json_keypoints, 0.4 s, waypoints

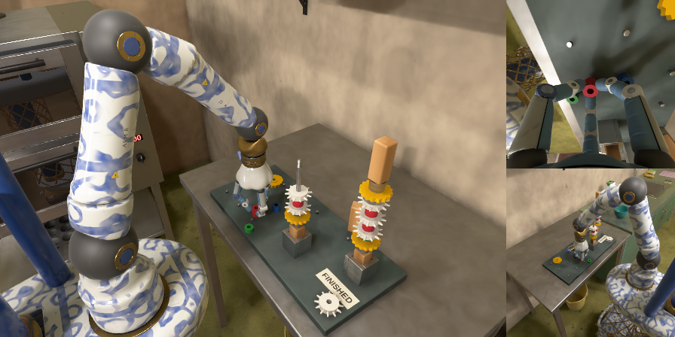R 421 90 56, 0 0 -100, 77 -64 -1, 18, tips 0 -17 146, 14 8 146, -15 9 145. Base. Camera 94 -488 661, 40 71 -58, 85 -52 -5
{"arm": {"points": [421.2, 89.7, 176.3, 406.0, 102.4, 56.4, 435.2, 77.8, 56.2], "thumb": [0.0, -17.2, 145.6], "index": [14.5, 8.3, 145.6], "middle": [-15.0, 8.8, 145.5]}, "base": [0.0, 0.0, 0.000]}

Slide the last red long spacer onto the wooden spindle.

{"arm": {"points": [428.0, 71.4, 238.3, 418.4, 79.3, 118.4, 436.4, 64.2, 118.2], "thumb": [0.0, -8.8, 141.9], "index": [3.7, 2.1, 139.9], "middle": [-4.1, 2.3, 139.7]}, "base": [0.2, 0.2, 0.000]}
